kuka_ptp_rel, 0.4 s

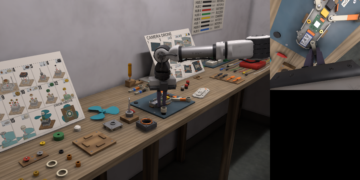R joints -91 92 98 64 84 84 68, 564 558 35, 0 -1 -100, -65 -76 1, 11. Torso joints 610. Base. Camera -83 1383 504, 65 -67 -36, -71 -70 0

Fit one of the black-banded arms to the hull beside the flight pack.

PTP_REL {A1 0.08, A2 -0.68, A3 0.42, A4 -0.16, A5 0.42, A6 -0.70, A7 0.03}
GRIP(8.2)
